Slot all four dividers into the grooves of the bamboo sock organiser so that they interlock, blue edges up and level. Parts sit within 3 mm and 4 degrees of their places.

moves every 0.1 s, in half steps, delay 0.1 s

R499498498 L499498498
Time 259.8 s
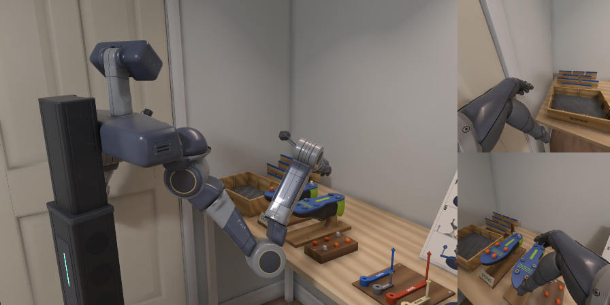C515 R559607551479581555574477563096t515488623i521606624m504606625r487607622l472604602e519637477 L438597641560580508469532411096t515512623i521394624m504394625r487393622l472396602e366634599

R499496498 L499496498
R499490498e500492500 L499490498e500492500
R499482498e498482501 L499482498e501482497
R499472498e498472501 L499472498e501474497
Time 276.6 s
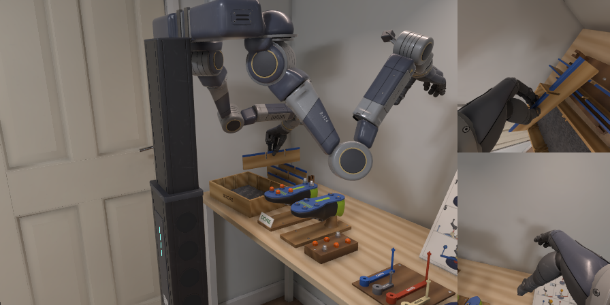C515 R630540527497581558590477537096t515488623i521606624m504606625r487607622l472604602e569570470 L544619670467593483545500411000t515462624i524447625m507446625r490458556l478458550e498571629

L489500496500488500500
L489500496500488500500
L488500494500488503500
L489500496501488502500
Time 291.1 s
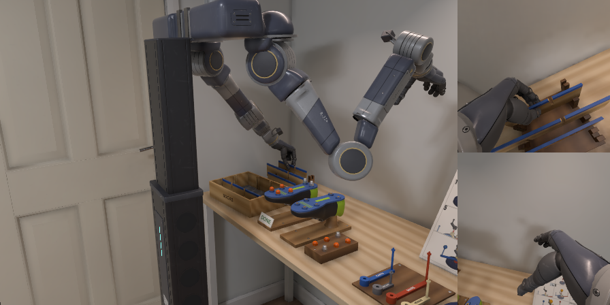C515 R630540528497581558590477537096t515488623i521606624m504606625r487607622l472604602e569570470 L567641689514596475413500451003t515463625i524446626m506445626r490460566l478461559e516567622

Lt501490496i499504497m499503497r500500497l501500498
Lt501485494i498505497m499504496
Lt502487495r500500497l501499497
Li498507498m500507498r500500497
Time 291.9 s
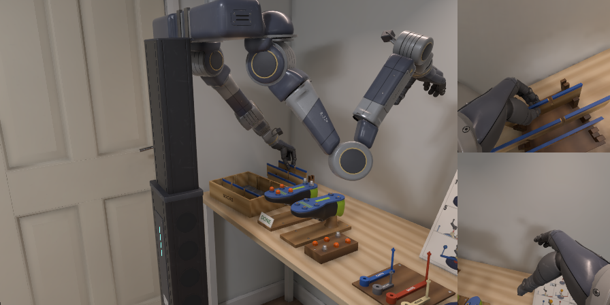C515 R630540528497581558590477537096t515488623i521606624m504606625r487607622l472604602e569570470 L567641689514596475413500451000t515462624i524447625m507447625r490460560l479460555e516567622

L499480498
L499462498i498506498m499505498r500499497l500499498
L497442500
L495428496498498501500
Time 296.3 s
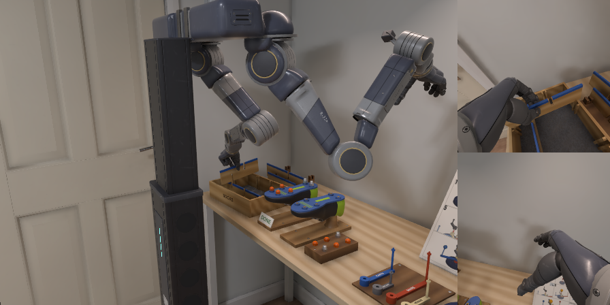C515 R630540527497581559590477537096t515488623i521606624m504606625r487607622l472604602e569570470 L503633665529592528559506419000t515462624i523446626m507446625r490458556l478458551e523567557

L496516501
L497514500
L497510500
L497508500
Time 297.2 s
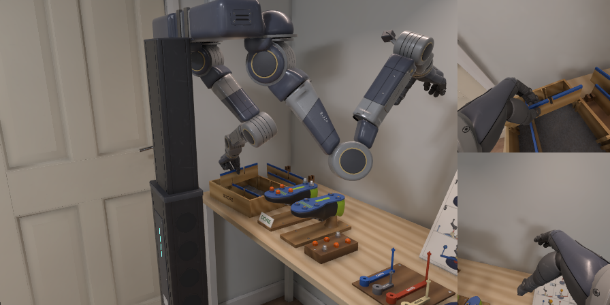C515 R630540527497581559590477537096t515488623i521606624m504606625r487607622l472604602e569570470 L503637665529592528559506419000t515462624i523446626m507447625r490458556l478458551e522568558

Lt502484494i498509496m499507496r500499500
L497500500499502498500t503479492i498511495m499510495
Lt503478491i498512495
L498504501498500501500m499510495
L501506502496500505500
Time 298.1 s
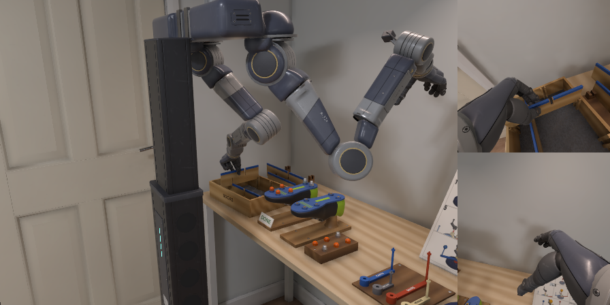C515 R630540527497581559590477537096t515488623i521606624m504606625r487607622l472604602e569570470 L504639666525594524558505419000t516461624i525447625m507447625r490457556l478458551e525567561

L497508500
L496512501
L496514501
L497514500
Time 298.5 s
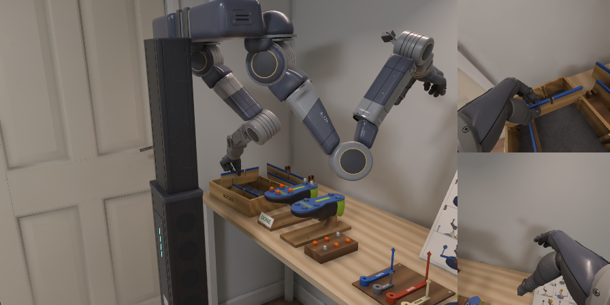C515 R630540527497581559590477537096t515488623i521606624m504606625r487607622l472604602e569570470 L504640666525594524558506419000t516461624i525447625m507447625r490457556l478458551e525567561

L497514500
L494514499
L496518498
L496518498
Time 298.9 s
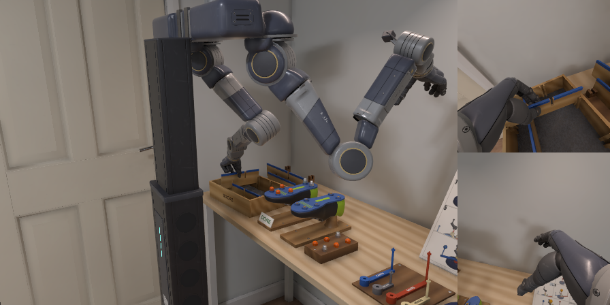C515 R630540527497581559590477537096t515488623i521606624m504606625r487607622l472604602e569570470 L504642666525594525558506419000t517461624i525447625m507447625r490457556l478458551e524568562

L497518500
L497518500
L497516500
L497516500
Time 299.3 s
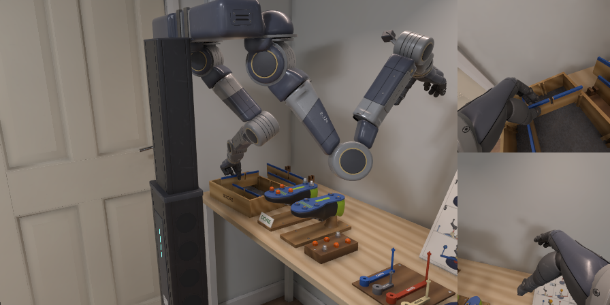C515 R630540527497581559590477537096t515488623i521606624m504606625r487607622l472604602e569570470 L504645666525594525558506419000t517461624i525447625m507447625r490457556l478458551e524568562

L497518500
L497518500
L497518500t501479491i495513494
L498518501
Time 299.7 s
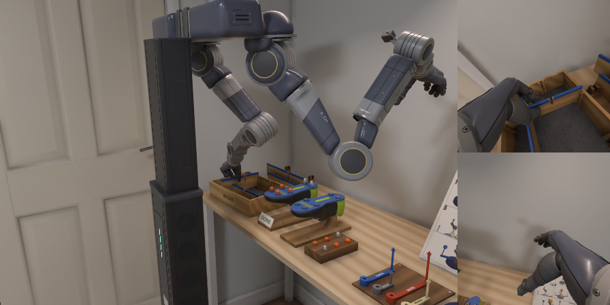C515 R630540527497581559590477537096t515488623i521606624m504606625r487607622l472604602e569570470 L504647666525594525558506419000t517461624i525447625m507447625r490457556l478458551e523569563

L498516501
L497516500
L497518500
L497518500
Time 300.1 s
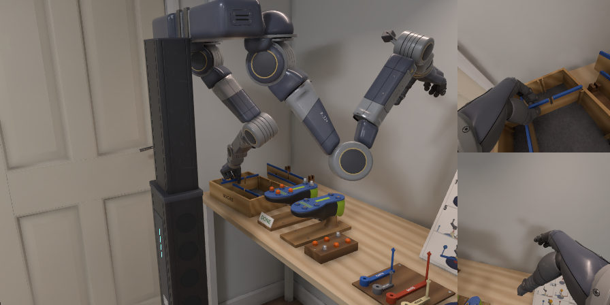C515 R630540527497581559590477537096t515488623i521606624m504606625r487607622l472604602e569570470 L504650666525594525558506419000t516461624i523447625m507447625r490457556l478458551e523570564

L497516500
L497516500
L497518500
L497518500
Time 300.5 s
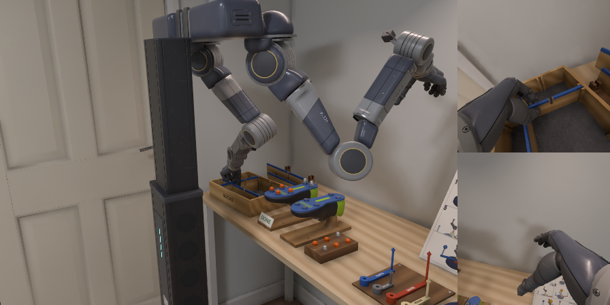C515 R630540527497581559590477537096t515488623i521606624m504606625r487607622l472604602e569570470 L504652666525594525558506419000t516461624i523447625m507447625r490457556l478458551e522571565

L498518501
L500514500
hold
hold
L498506501t500486495i498508497m499506497
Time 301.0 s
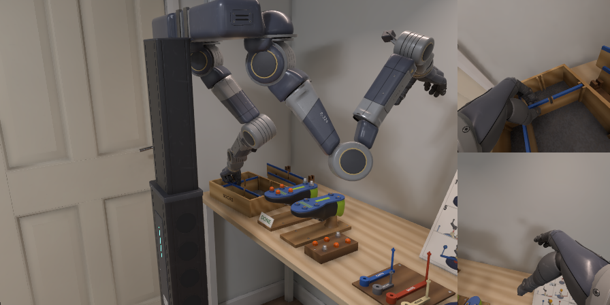C515 R630540527497581559590477537096t515488623i521606624m504606625r487607622l472604602e569570470 L503653666525593525558506419000t516461624i523447625m507447625r490457556l478458551e522571565

L497502500t500497499i500502499m500501499
L497502500500500500500t500501500i500499500m500499500
Lt500502500i500498500m500498500
Lt500503500i500497500m500497500
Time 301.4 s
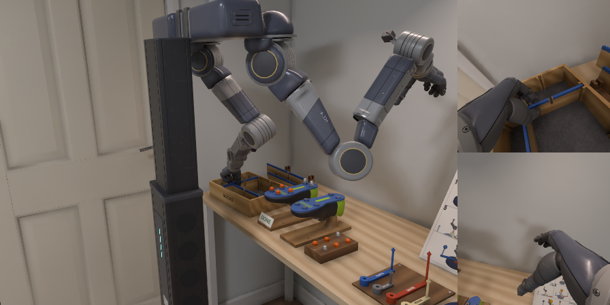C515 R630540527497581559590477537096t515488623i521606624m504606625r487607622l472604602e569570470 L503653666525594525558506419002t516463624i524446625m507446625r490457556l478458551e522571565

Lt500505500i500493500m500493500r500501501l500500501
L498498501t500506500i500493500m500493500r500502504l501501504
Lt499503500r500501503l501503504
Lr500501506l500501504
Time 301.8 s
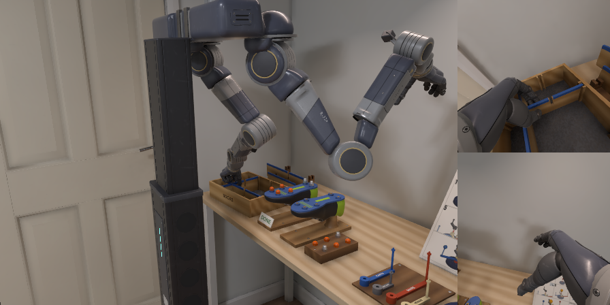C515 R630540527497581559590477537096t515488623i521606624m504606625r487607622l472604602e569570470 L503653666525594525558506419013t516468624i524440625m506440625r490458557l478459552e522571565

L497496500t499503500i500496500m500496500l500500502
L497480500i500497500r500500503l501500502
L498460501500502500500r500500502l501500502
L506440505497514502500r500500502e488500477
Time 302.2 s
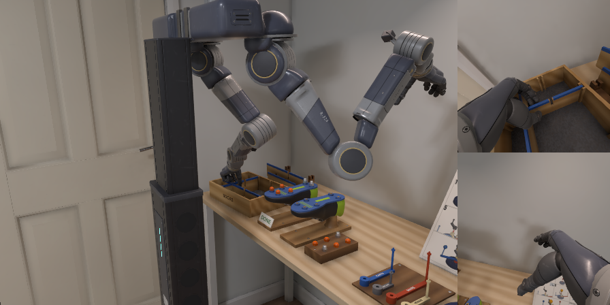C515 R630540527497581558590477537096t515488623i521606624m504606625r487607622l472604602e569570470 L503651666525594525558506419020t515471624i523436625m506435625r490459563l478460556e522570564

L517430510494528509500r500500502l500500502e469512475
L532444516492542516500r500500502e456526490
L548464524489552518500l500500502e444538512
L556476528491554522500r500501501e437544529
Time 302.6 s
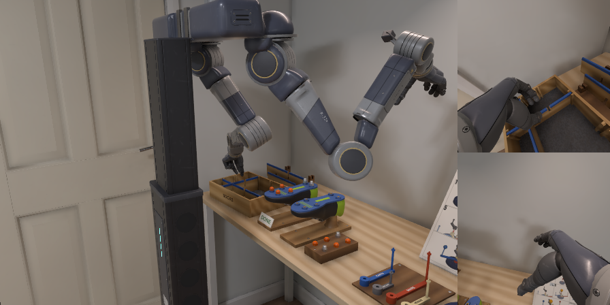C515 R630540527497581559590477537096t515488623i521606624m504606625r487607622l472604602e569570470 L508638667523596516540506409022t515472624i523435625m506434625r490459565l478460558e516573560

L559482529494556522500l501500501e434544539
L557484527497556522500e432542550
L556484526499554523500e437534556
L557486523501554522500e462522556
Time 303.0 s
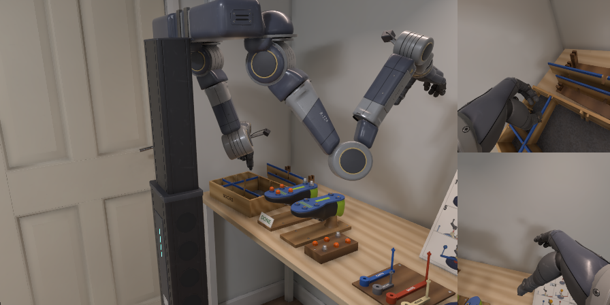C515 R630540527497581558590477537096t515488623i521606624m504606625r487607622l472604602e569570470 L521634673509600504497504400022t515472624i523435625m506434625r490460566l479460560e502582568

L559490519504556522500e503506548
L561492522508556521500
L563492525510556520500
L562498524511556519500
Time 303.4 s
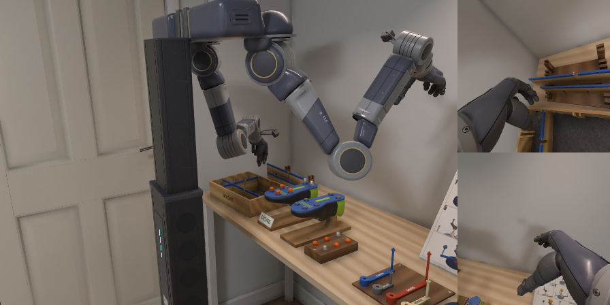C515 R630540527497581559590477537096t515488623i521606624m504606625r487607622l472604602e569570470 L533632678492600506455502411022t515472624i523435625m506434625r490460566l479460560e501584579

L560504520516556518500
L557510520516554515500
L553516521517550513500
L546516518513534508500
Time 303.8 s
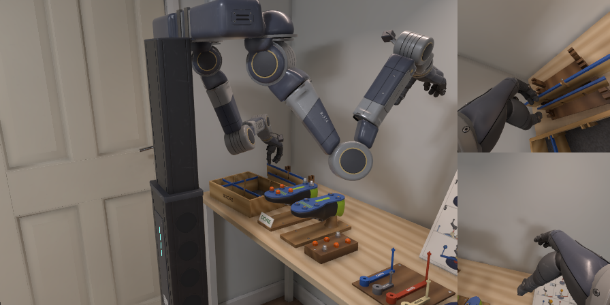C515 R630540527497581559590477537096t515488623i521606624m504606625r487607622l472604602e569570470 L547633684483596521422500437022t515472624i523435625m506434625r490460566l479460560e507583586

L537514513505516504500
L520506507
L505500504
L497500500502500499500
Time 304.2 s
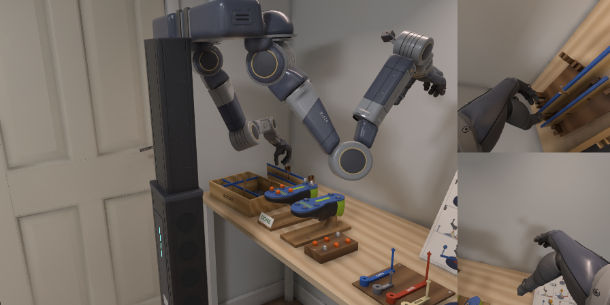C515 R630540527497581558590477537096t515488623i521606624m504606625r487607622l472604602e569570470 L555635687483594529413499451022t515472624i523435625m506434625r490460566l479460560e510581591

hold
hold
hold
L500510500t500498500i500502500m500502500
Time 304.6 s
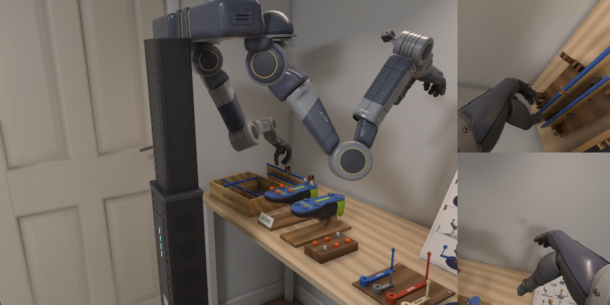C515 R630540527497581559590477537096t515488623i521606624m504606625r487607622l472604602e569570470 L555635687483594530413500451022t515472624i523435625m506434625r490460566l479460560e510581591

L499522498t500497500m500501500
L499532498t500498500m500502500
L499536498t500497500i500502500
L499530498t500501500i501500500m500499500
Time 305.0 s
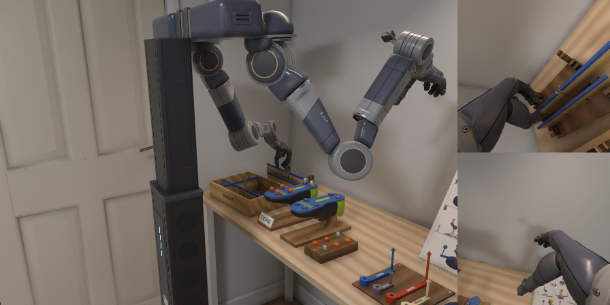C515 R630540527497581558590477537096t515488623i521606624m504606625r487607622l472604602e569570470 L555640687483594530413500451018t515470624i523437625m506436625r490460566l479460560e510581591

L499520498t500501500i500499500m500501500e508496501
L499510498t500501500i500499500
Lm500501500
hold
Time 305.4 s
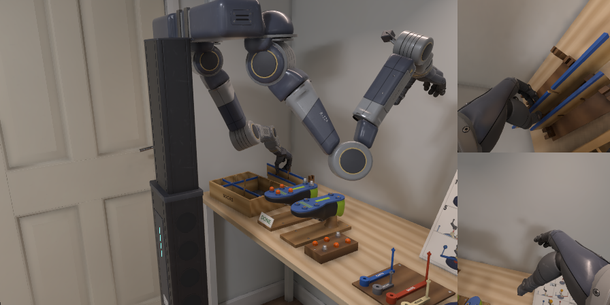C515 R630540527497581558590477537096t515488623i521606624m504606625r487607622l472604602e569570470 L556645687483594530413500451018t515470624i524436625m506436625r490460566l479460560e511581592

Lt500496500i500504500m500503500
Li500505500m500504500
Lt500496500i500505500m500504500
Lt500496500i500505500m500504500
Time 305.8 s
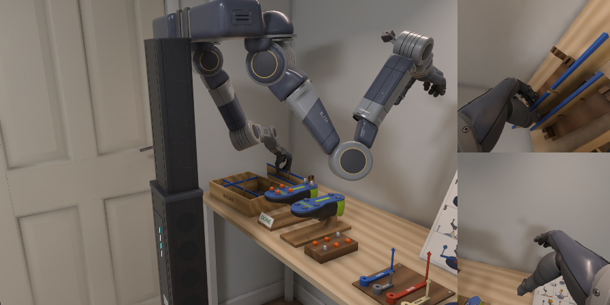C515 R630540527497581558590477537096t515488623i521606624m504606625r487607622l472604602e569570470 L556645687483594530413500451012t515467624i524440625m506440625r490460566l479460560e511581592

Lt500496500i500505500m500504500
Lt500496500i500505500m500504500
Lt500496500i500506500m500505500
Lt500501500i500501500m500505500
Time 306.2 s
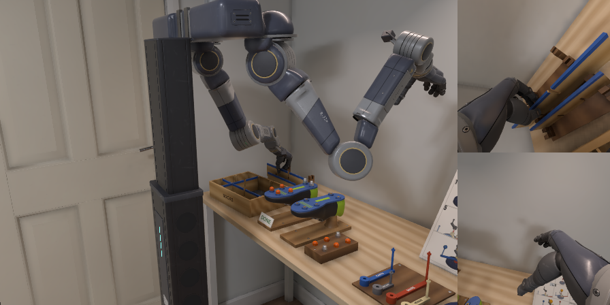C515 R630540527497581558590477537096t515488623i521606624m504606625r487607622l472604602e569570470 L556645687483594530413500451003t515463624i524445626m506444625r490460566l479460560e511581592

Lm500505500
Lt501494498i499504498m500501499
Lt501487496i499506498m499501498r500500497l500500498
Lt501483495i498507498m499502498
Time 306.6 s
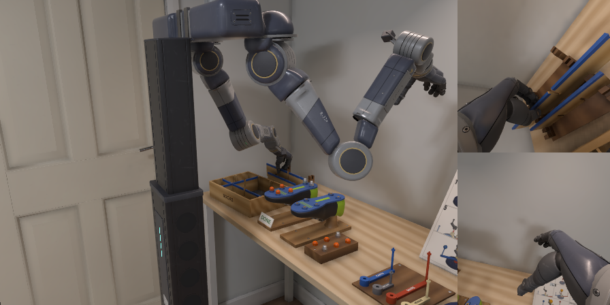C515 R630540527497581558590477537096t515488623i521606624m504606625r487607622l472604602e569570470 L556645687483594530413500451002t515464624i524447625m507447625r490460566l479460560e511581592

Lt501486495m499504497r500500497l501500497
Li498508497m500505497r500500497
Lt501488496r500500497l501500498
Lr500500497l500500498
hold
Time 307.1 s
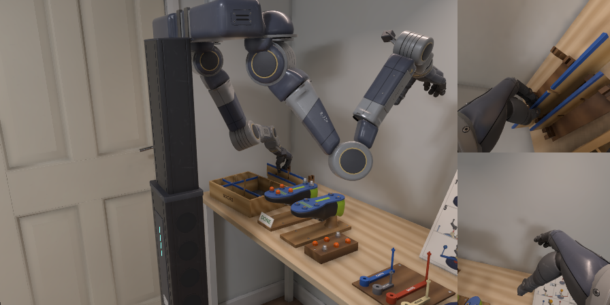C515 R630540527497581558590477537096t515488623i521606624m504606625r487607622l472604602e569570470 L556645687483594530413500451000t515462624i524447626m506446625r490460561l479460556e511581592

L497496500r500499497l500500498
L497482500
L497464500r500499497l500499498
L497442500
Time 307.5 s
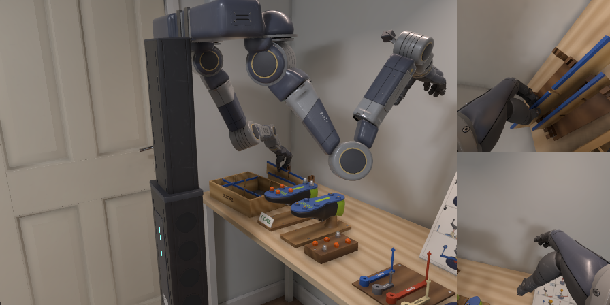C515 R630540527497581558590477537096t515488623i521606624m504606625r487607622l472604602e569570470 L555643687483594530413500451000t515462624i524447626m506446624r490459558l479460554e511581592

L492430496
L467440482500498500500m499504499r500499499l500499498
L441458467499494498500
L424480457496494498500
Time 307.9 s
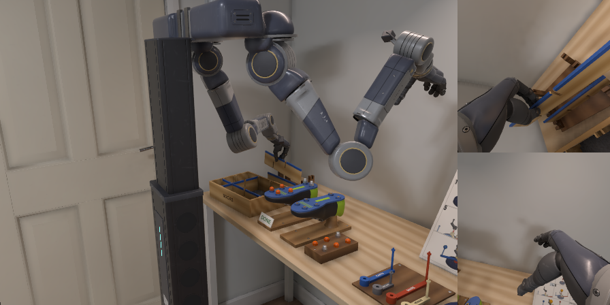C515 R630540527497581558590477537096t515488623i521606624m504606625r487607622l472604602e569570470 L551630685483594530413500450000t515462624i524447626m506446625r490459557l478459552e508582588

L414496451495494496500t502488496m500505497r499499499
L409500450495494496500
L410498452496494498500
L415498456496494498500
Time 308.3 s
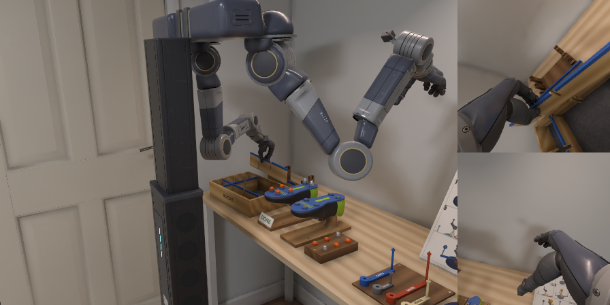C515 R630540527497581559590477537096t515488623i521606624m504606625r487607622l472604602e569570470 L532628674484595526416501446000t515462624i524447626m506446625r490458556l478459551e485588581

L425502459495494496500e360478506
L443510467e401476504
L465516479497498500500e446482500
L484510489
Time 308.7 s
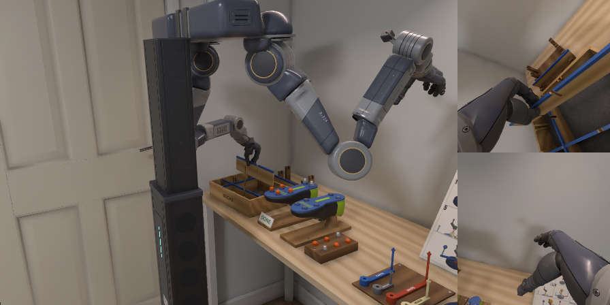C515 R630540527497581558590477537096t515488623i521606624m504606625r487607622l472604602e569570470 L518629666485596524418501443000t515462624i524447626m506446625r490458556l478459551e454584582

L495504496
hold
hold
hold
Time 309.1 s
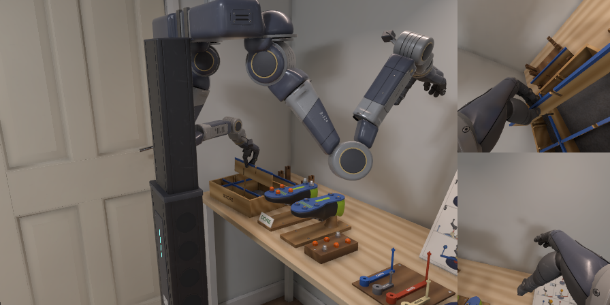C515 R630540528497581558590477537096t515488623i521606624m504606625r487607622l472604602e569570470 L517630665485596523418500443000t515462624i524447626m506446625r490458556l478459551e451583581

L497500500496496495500
L497504500496492491500
L498506501496492488500t503488496i498508497m500505499r500499500
L496506501494494489500
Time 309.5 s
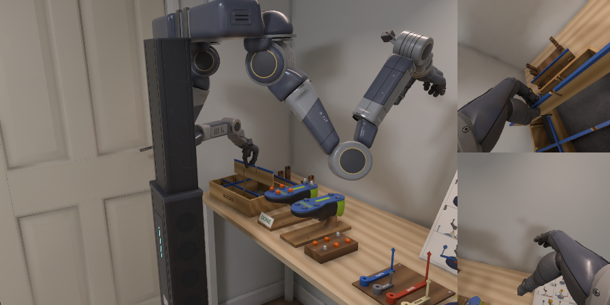C515 R630540527497581558590477537096t515488623i521606624m504606625r487607622l472604602e569570470 L517631665488597520420503440000t515462624i524447626m506446625r490458556l478459551e451583581

L497508500498496494500
L497510500
L497512500
L497516500
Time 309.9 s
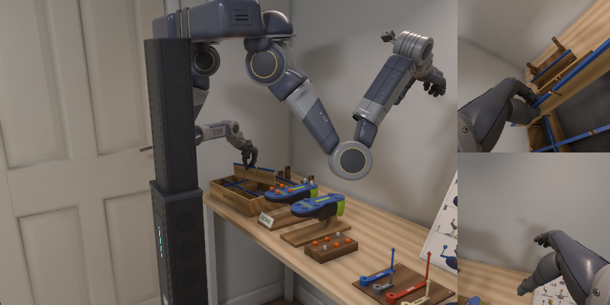C515 R630540527497581558590477537096t515488623i521606624m504606625r487607622l472604602e569570470 L517633665491598519422505438000t515462624i524447626m507446625r490457556l478459551e451583580

L497516500
L500514500499500498500
L497510500
L496506501
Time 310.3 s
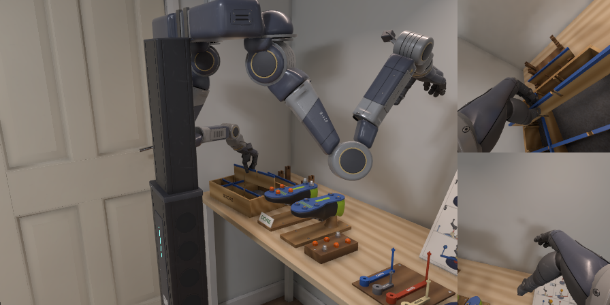C515 R630540527497581559590477537096t515488623i521606624m504606625r487607622l472604602e569570470 L517636665492598519422505438000t516462624i524447626m507446626r490457556l478459551e451583581

hold
L498504501
hold
hold
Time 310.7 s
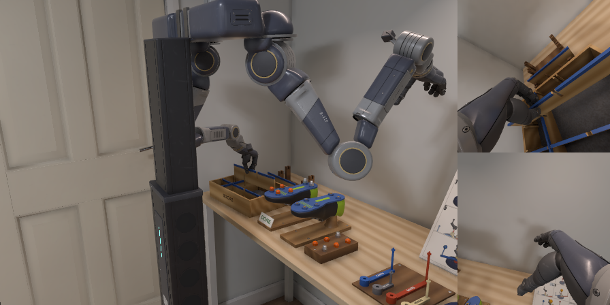C515 R630540527497581559590477537096t515488623i521606624m504606625r487607622l472604602e569570470 L517637665492598519422505438000t516462624i524447626m507446626r490457556l478459551e451583581

hold
L496500501t502482493i497511495m499508496
Lt503478491i496513494m499509494
L496502501502502499500i496514494m499510494
L497504500503502500500t503478491
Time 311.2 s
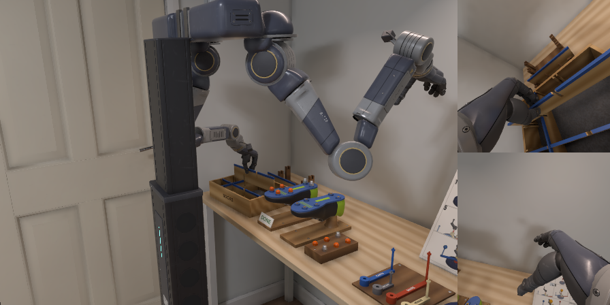C515 R630540527497581559590477537096t515488623i521606624m504606625r487607622l472604602e569570470 L517637665492598518422505438000t515462624i524448625m507446625r490457556l478459551e451583581

L499506498504500502500
hold
L497506500
L497508500
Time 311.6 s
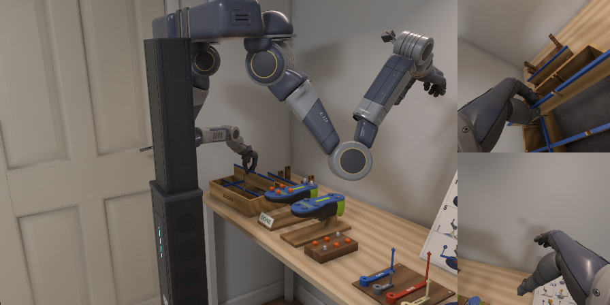C515 R630540527497581559590477537096t515488623i521606624m504606625r487607622l472604602e569570470 L517638665491597521422506438000t516462624i525448626m508446625r490457556l478459551e450582580

L497512500
L496514501
L494514502
L497514502
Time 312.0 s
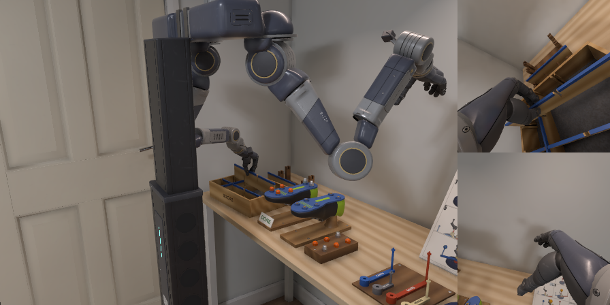C515 R630540527497581559590477537096t515488623i521606624m504606625r487607622l472604602e569570470 L517640665491597521421506438000t516462624i525448626m508447624r490457556l478459551e450582580

L495516504m498509496
L494516502
L494516502
L494516502
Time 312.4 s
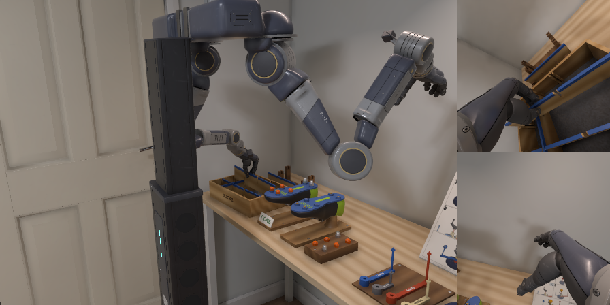C515 R630540527497581559590477537096t515488623i521606624m504606625r487607622l472604602e569570470 L517642664491597521421506439000t516462624i525448625m507447624r490457556l478459551e451583580

L495516504
L495516504
L494518502
L494518502
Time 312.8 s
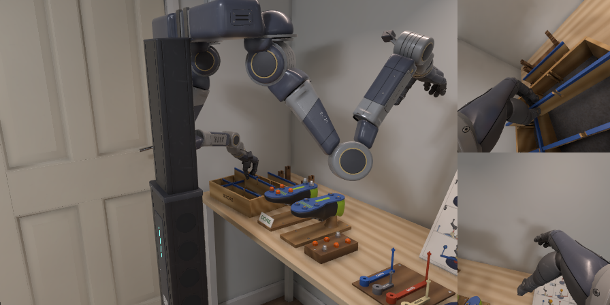C515 R630540527497581559590477537096t515488623i521606624m504606625r487607622l472604602e569570470 L517644665491597521421506439000t516462624i525448625m507447625r490457556l478459551e451583580

L497518502
L496518501
L496518501
L496518501
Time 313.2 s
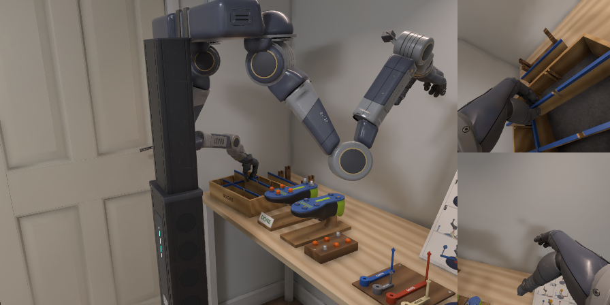C515 R630540527497581559590477537096t515488623i521606624m504606625r487607622l472604602e569570470 L517647665491597521421506438000t516462624i525448625m507447625r490457556l478459551e452583581

L496516501
L496516501
L496516501
L496516501
